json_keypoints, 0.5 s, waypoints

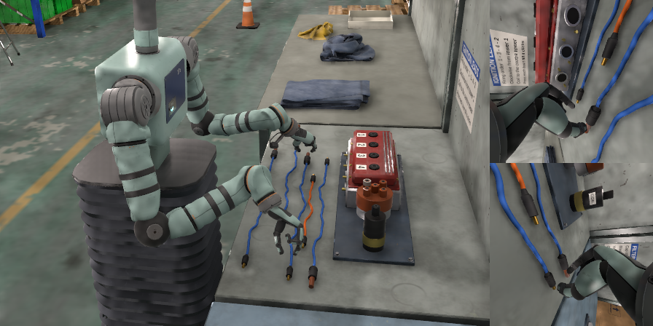R 429 -252 858, 1 -54 -84, 100 1 0, 12, tips 13 21 104, 13 56 105, 5 37 61. L 418 349 860, -1 55 -84, -100 -2 0, 20, tips 13 -16 104, 13 -61 105, 5 -37 62. Base. Camera 576 -1479 1729, -18 88 -45, 98 18 -4
{"right": {"points": [428.1, -187.2, 959.3, 412.6, -252.0, 858.2, 444.9, -251.7, 858.2], "thumb": [13.3, 21.2, 103.8], "index": [13.3, 55.7, 104.6], "middle": [5.0, 36.6, 61.4]}, "left": {"points": [419.7, 283.7, 960.9, 397.9, 348.6, 860.4, 438.1, 349.6, 860.3], "thumb": [12.8, -16.3, 104.2], "index": [12.8, -61.3, 105.2], "middle": [5.0, -36.9, 62.2]}, "base": [0.0, 0.0, 0.000]}

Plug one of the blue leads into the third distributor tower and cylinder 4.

{"right": {"points": [428.7, -191.4, 932.6, 411.2, -256.2, 831.4, 447.8, -255.7, 831.4], "thumb": [12.4, 18.9, 104.5], "index": [12.4, 59.7, 105.2], "middle": [5.4, 36.7, 62.2]}, "left": {"points": [420.2, 289.6, 933.8, 398.9, 354.4, 833.2, 438.8, 355.4, 833.2], "thumb": [12.8, -16.5, 104.1], "index": [12.8, -62.0, 105.1], "middle": [5.0, -36.9, 62.6]}, "base": [0.1, 0.1, 0.000]}
